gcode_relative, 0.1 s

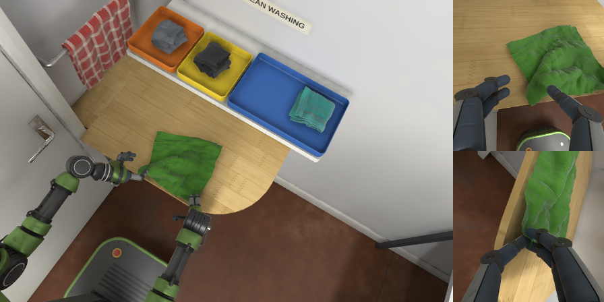R 494 -119 28, 61 43 -67, 54 39 75, 0, tips 0 -6 145, 12 4 147, -12 1 146. L 485 130 93, 68 -15 -72, -21 -98 0, 60, tips 0 39 145, 12 -38 147, -12 -38 147. Base. Camera 246 -245 1284, 37 9 -93, 50 -86 11

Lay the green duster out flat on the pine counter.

T2 G91 G1 X1.7 Y-1.7 Z6.6 A0.3 B0.6 C0.0 S59.8
